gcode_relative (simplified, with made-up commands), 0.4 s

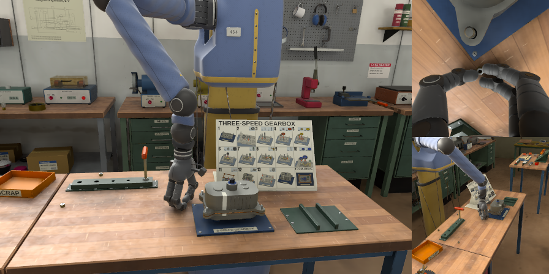R 721 -283 2, 0 0 -100, 82 -57 0, 4, tips 0 -16 159, 15 13 160, -15 8 159. Base. Camera 1659 -273 552, -95 6 -31, 6 100 2

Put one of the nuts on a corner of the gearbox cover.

G91 G1 X0.2 Y-0.2 Z6.0 A0.0 B0.0 C0.0 S0.0
